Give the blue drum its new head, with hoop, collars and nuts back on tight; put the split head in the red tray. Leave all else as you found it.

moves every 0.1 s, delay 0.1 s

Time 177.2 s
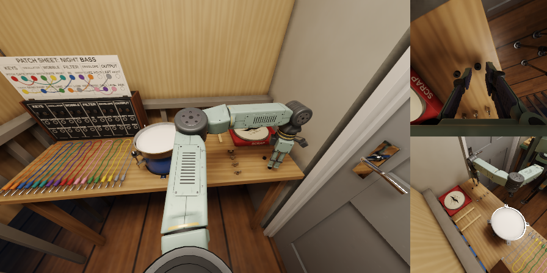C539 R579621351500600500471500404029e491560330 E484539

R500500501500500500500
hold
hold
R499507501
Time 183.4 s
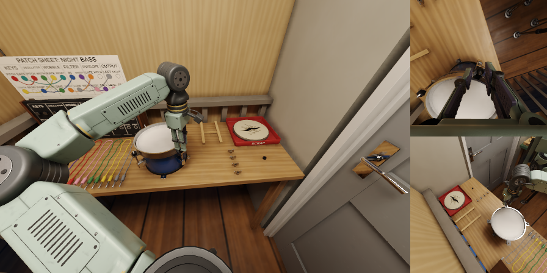C539 R481587347500600500469500405026e422551284 E484539

R557502512500506500500
R564512514500507500500
R566518514500508500500
R564523514500508499500
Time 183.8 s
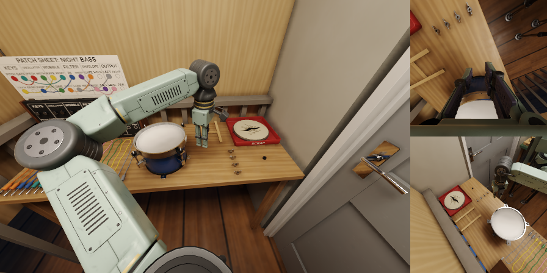C539 R506591352499600499460499408026e435549301 E484539

R561525513501507499500
R561527513501507499500
R563527513501507499500
R563527514500507499500
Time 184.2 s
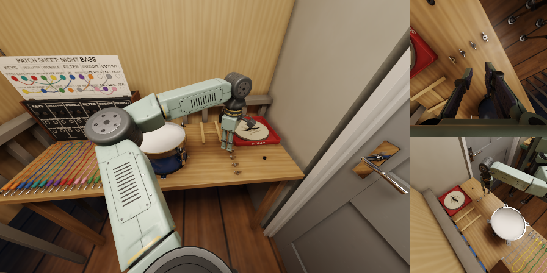C539 R532601357500600500451499413026e453552316 E484539

R562527513501507500500
R563528513501507500500
R562528514501507499500
R561527514500507499500
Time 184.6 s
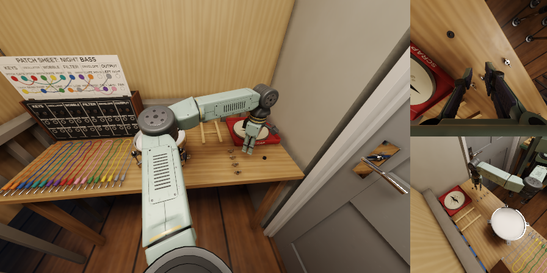C539 R557612363499600499443499418026e475558327 E484539

R554524512501506499500
R541518509501504499500
R528513506501503499500
R512506504
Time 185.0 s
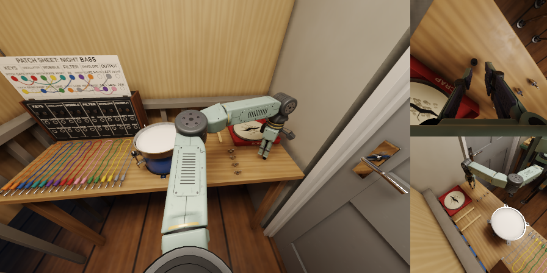C539 R575620367500600499437499422026e493563331 E484539

R503502502
hold
hold
R500508500
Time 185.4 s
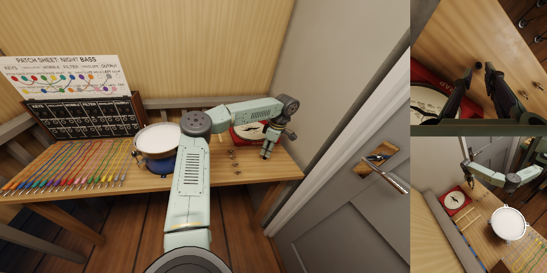C539 R576620367500600500437500422026e493563331 E484539

R500516500
R500520501
R500518501500500500488
R499512500
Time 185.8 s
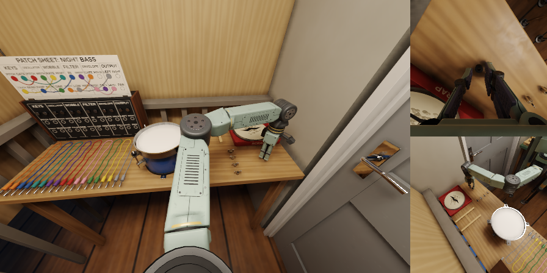C539 R576627367500600500437500422025e493566331 E484539

R500506500
hold
R500500500
hold
R500499500
R500492500
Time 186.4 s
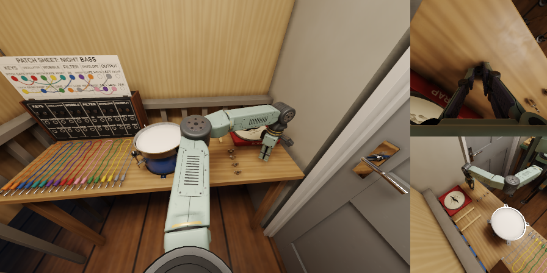C539 R576628367500600500437500422016e493567331 E484539

R499483500
R491471501500501500500
R480464503500502500500
R464464506500503500500
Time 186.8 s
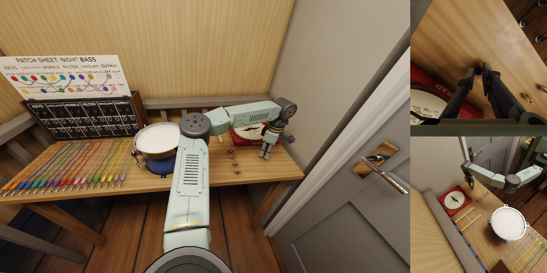C539 R574620368500600500436500423016e490562330 E484539

R449469508500504500500
R443475508500504500500
R441475508499504500500
R441475508499504501500
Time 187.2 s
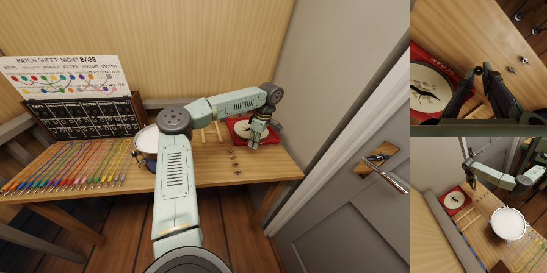C539 R553608370501600501432501426016e472556326 E484539

R440475508500504501500
R441475508500505501500
R440475509500505500500
R441475509499504500500
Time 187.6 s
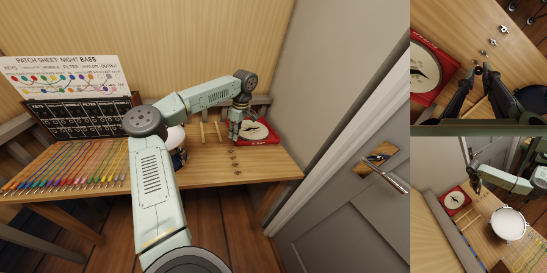C539 R529597373500600501427501431016e456553318 E484539

R441476508499504501500
R441478508500505501500
R439480509500505501500
R439486509500504500500
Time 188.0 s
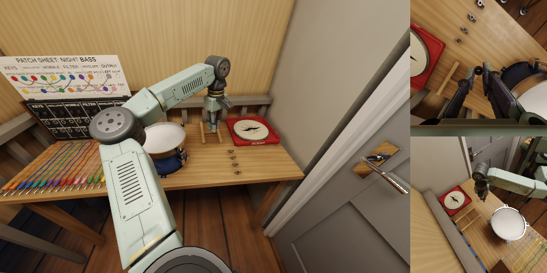C539 R504587377500600500423501436016e445550310 E484539

R438491509500504500500
R436496509500504501500
R438499509500505501500
R438501509500505501500
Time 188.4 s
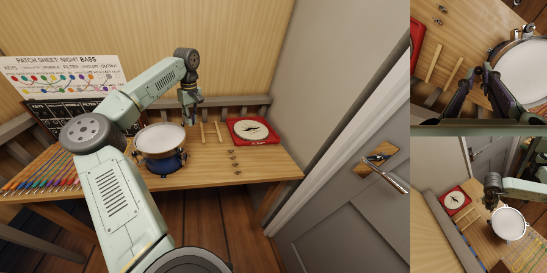C539 R478584380500600500419500441016e437551304 E484539

R437501509500505500500
R435500509500505501500
R436500509500505501500
R437500509500504501500
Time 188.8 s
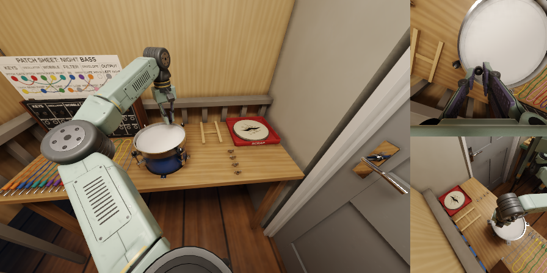C539 R452584384500600500415500447016e433553301 E484539

R441501509500504501500
R450503507501504501500
R463506506501503501500
R479510504
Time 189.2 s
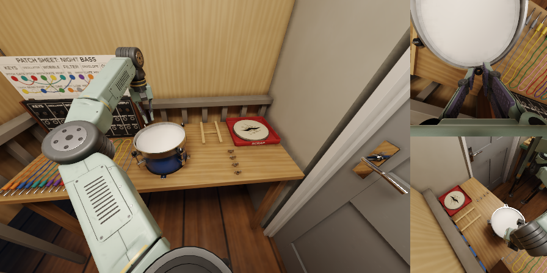C539 R429585387501600500412501452016e434554302 E484539

R492512503
R498509501
hold
hold
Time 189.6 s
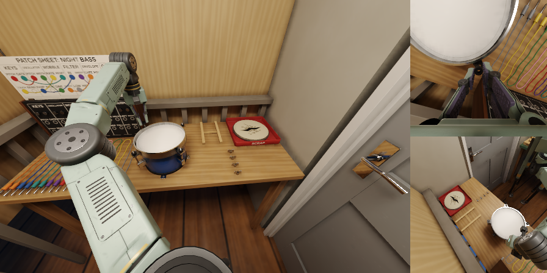C539 R425589387500600500412500452016e433555301 E484539

hold
hold
R500503500
R500507500
R500511500
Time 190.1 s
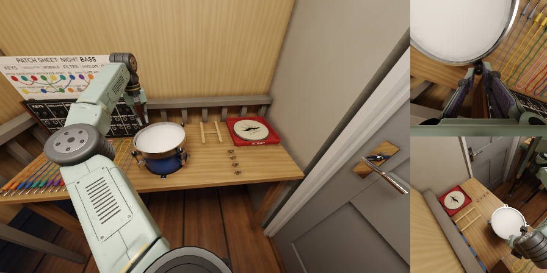C539 R425589387500600500412500452016e432556301 E484539

R500511501
R500511500
R500509500
R500506500
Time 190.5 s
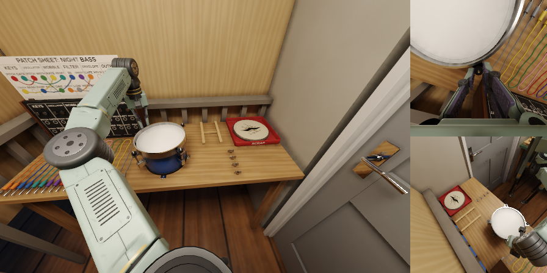C539 R425594387500600500412500452016e431558301 E484539

hold
hold
R500500500500501500510
hold
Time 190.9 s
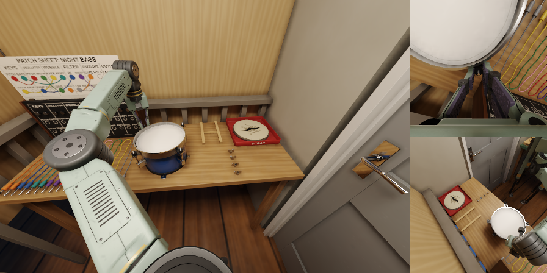C539 R425595387500600500412500452016e431558301 E484539

R500500500500500500500
hold
hold
hold
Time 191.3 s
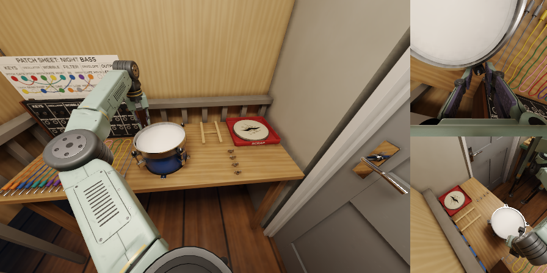C539 R425595387500600500412500453027e431558301 E484539

R500492500
R501483500
R507475499500498500500
R515474497500495500494
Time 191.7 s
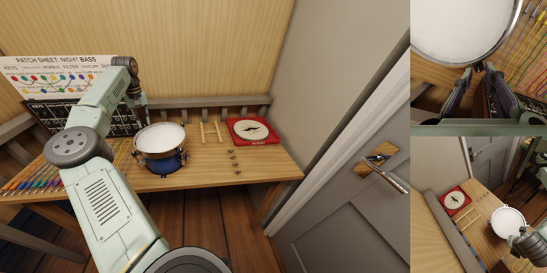C539 R426589387500600500412500452027e433555301 E484539

R532481494500490500500
R547493490500486500500
R559499488500483500500
R562500487500481500500
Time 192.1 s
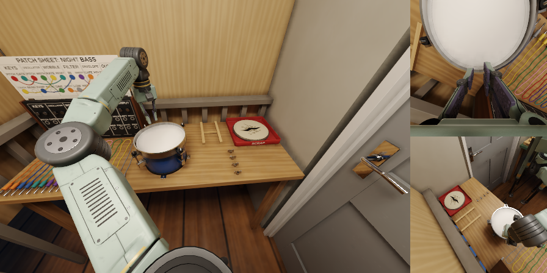C539 R443584384499600501422500437021e432552299 E484539

R564500487499480499500
R565501487499480499500
R566501487500480499500
R566501487500480499500
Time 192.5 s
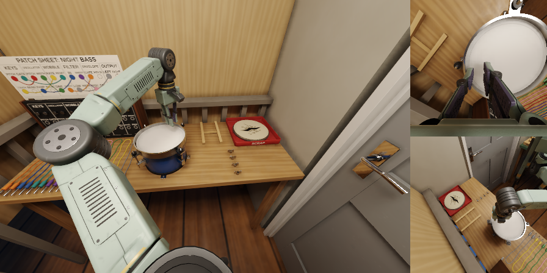C539 R469584379499600500443500418021e434550300 E484539

R565501487500480499500
R564505487500480499500
R562513488500481499500
R560522488499482499500
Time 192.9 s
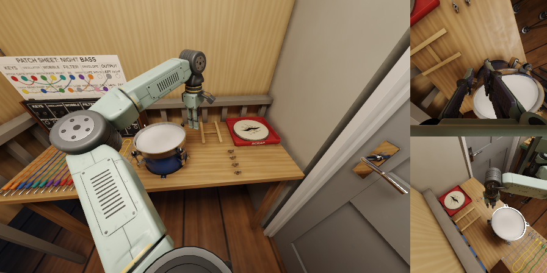C539 R496587374499600500468500405021e441548306 E484539

R554532490500484499500
R551540490500485499500
R548544490500485499500
R547545491500485499500
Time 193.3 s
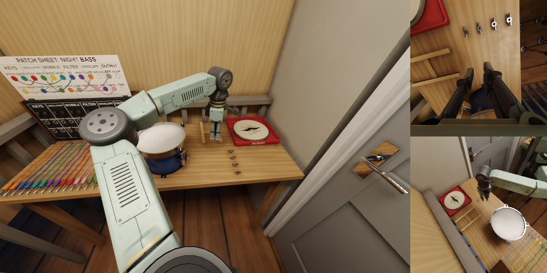C539 R517602369500600500490500401021e448551313 E484539

R544542491500486499500
R541539492500488500500
R530529494500491500500
R519518496500494499500
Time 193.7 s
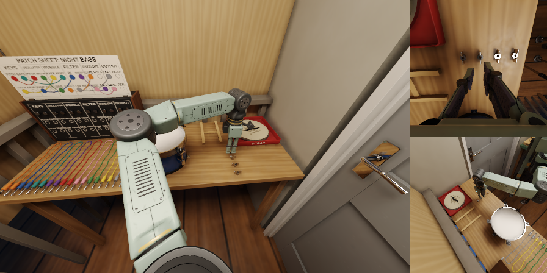C539 R534618366499600499508500400021e456556320 E484539

R509509498
hold
hold
R499499500
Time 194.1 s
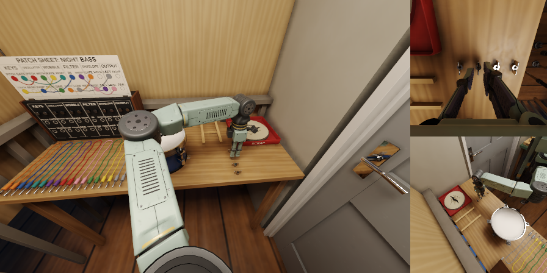C539 R536620366500600500510500400021e458557320 E484539

hold
hold
R500506500
R500512500
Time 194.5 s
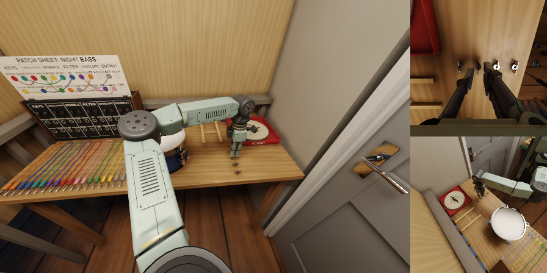C539 R536620366500600500509500400021e457557320 E484539

R500515500
R500513501501501500479
R500509501
R499504500500500500500
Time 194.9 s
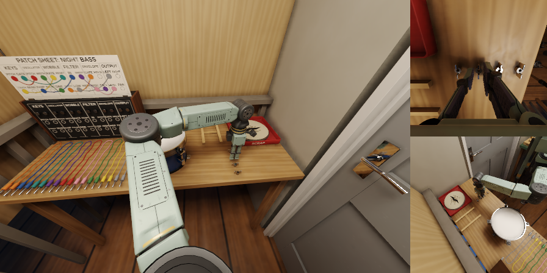C539 R536625366500600500508500400015e457560321 E484539

hold
hold
hold
R500499500
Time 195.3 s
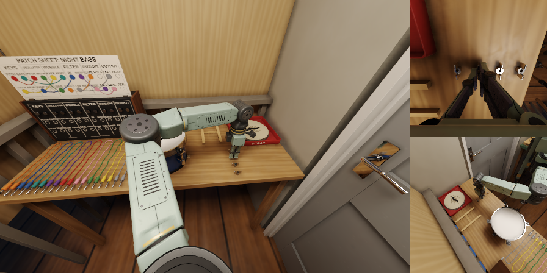C539 R535626366500600500509500400004e457560321 E484539

R500492500
R498481501
R488466503500499500500
R476456505500498500500
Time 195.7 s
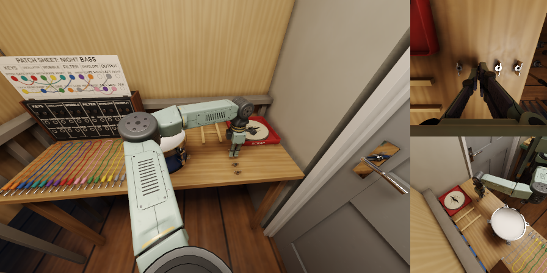C539 R534619366500600500509500400003e456557319 E484539

R464451506500497500500
R457452508500496500500
R454453509499495501500
R453454510499495501500
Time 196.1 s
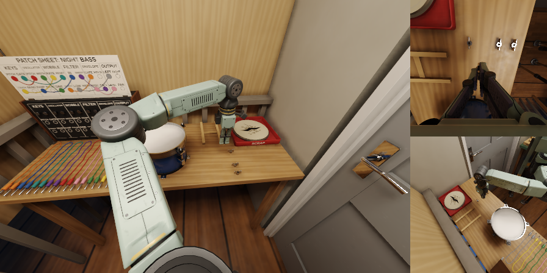C539 R515596370500600500516500401003e448548311 E484539

R451457510500495501500
R447461511500495500500
R443471511500495500500
R440482512500495501500
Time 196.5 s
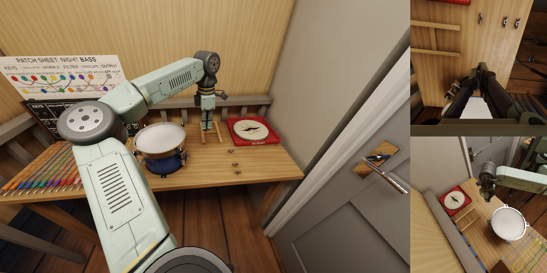C539 R492582374501600500523500403003e442543304 E484539

R436491513500494501500
R435497513500494501500
R434500513500494500500
R435501512500494501500
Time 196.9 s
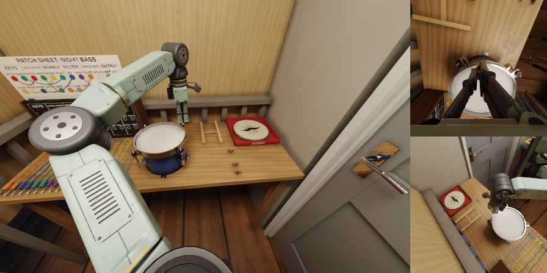C539 R469580379501600500530500404003e436544299 E484539

R434501513500493501500
R435501513501493501500
R435500513501494501500
R439501512500494501500
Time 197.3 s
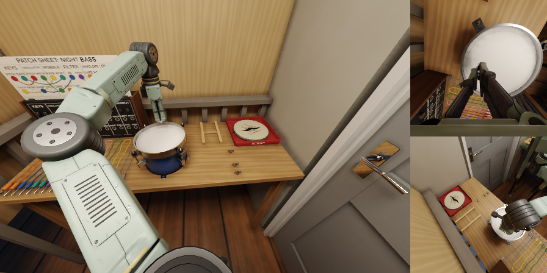C539 R442581384501600500538500408003e434547298 E484539

R451504510500495501500
R465509508
R481512505501499501500
R492513503
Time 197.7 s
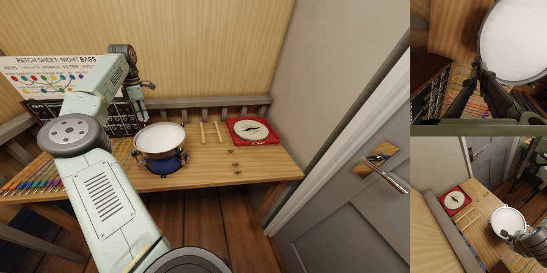C539 R426584387500600500543500410003e435549301 E484539

R499509501
hold
hold
hold
hold
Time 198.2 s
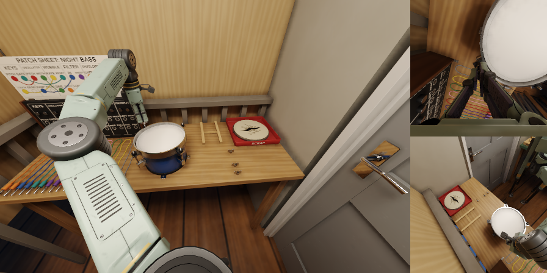C539 R426586387500600500543500410003e434550300 E484539

R500503500
R500506500
R500508500
R500508500
R500505500
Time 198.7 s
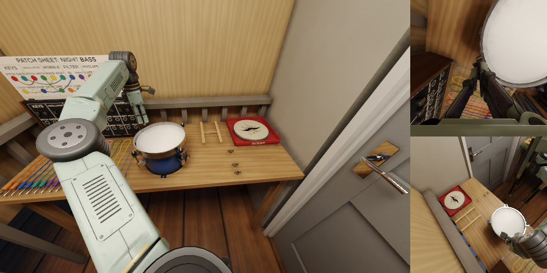C539 R426588387500600500543500410003e433552300 E484539

hold
hold
R500501500500522500500
R500501500500544500500
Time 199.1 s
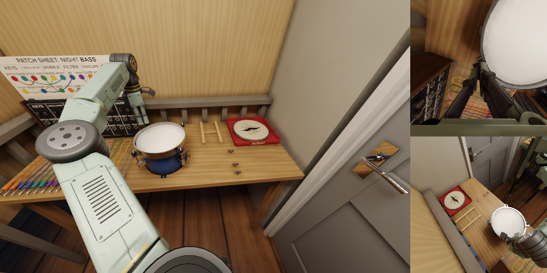C539 R425589387500600500534500406003e433552300 E484539

R500501500500555500500
R500501500499554500514
R500501500500535500500
R500501500500514500500
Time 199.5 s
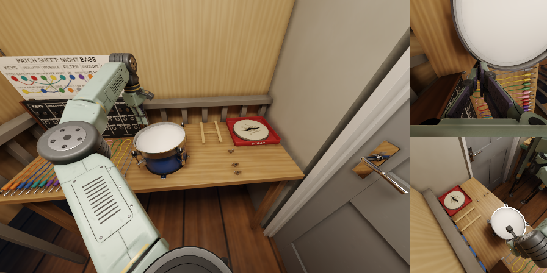C539 R425589387500600500470500405008e433553300 E484539

hold
hold
hold
R500499500
R500496500
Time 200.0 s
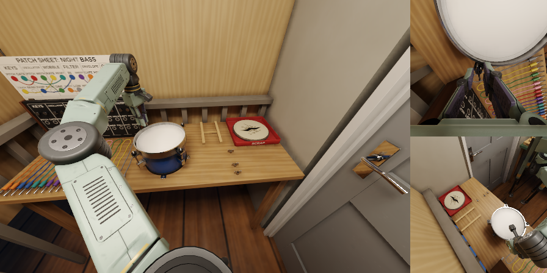C539 R425589387500600500465500406020e433553300 E484539

R501493500
R501492500
R500493500
R500495500
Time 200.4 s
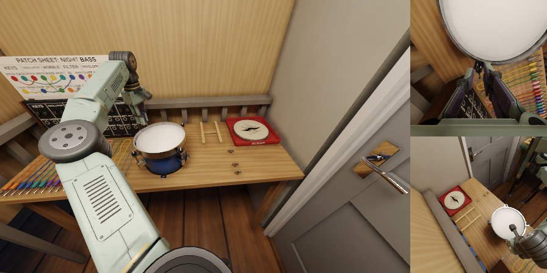C539 R426587387500600500465500406020e434552301 E484539

R500498500
hold
hold
R501500512500500500480
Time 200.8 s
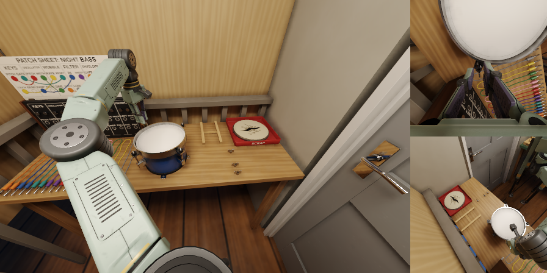C539 R426586387500600500465500406020e434551301 E484539

R502501521
R503507518
R504511506
R518508492
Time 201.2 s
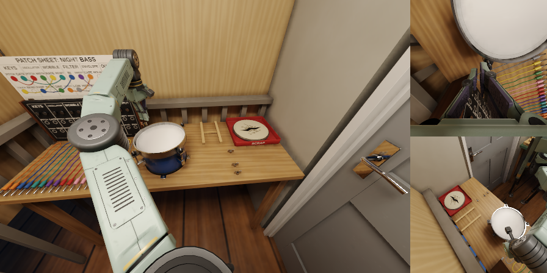C539 R427588393500600500465500406000e440553307 E484539

R531503482500501500500
R518500473500502500500
R491500469500502500500
R468500477
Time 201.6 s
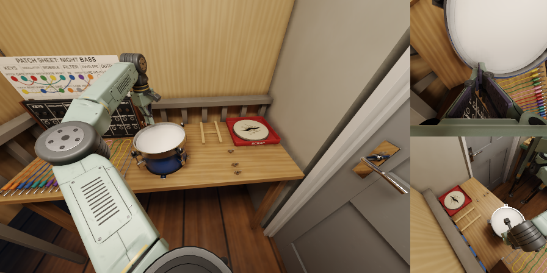C539 R431589382499600500463500407000e429552296 E484539

R460500493500501499500
R463500515
R474501530499502500500
R493501535
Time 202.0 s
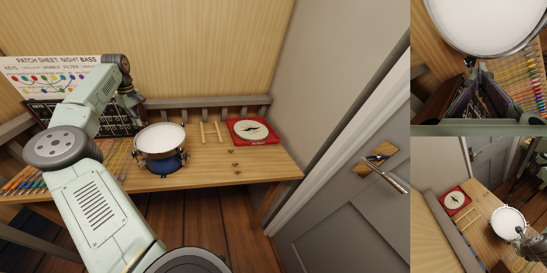C539 R418589388501600500461500408000e434553301 E484539

R510501531500502501500
R522500516
R528500499501502501500
R535499485
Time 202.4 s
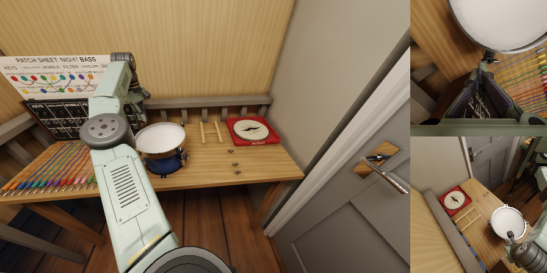C539 R425589393500600500459500409000e441554308 E484539

R539499477500502500500
R518499470
R489500469500502499500
R466500480
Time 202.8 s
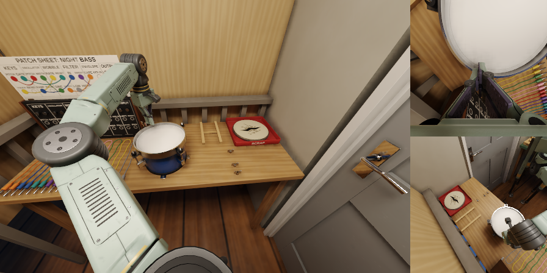C539 R432589383499600501457500410000e429553295 E484539

R459500496499501499500
R465501517499501500500
R476502532
R494503536500502500500
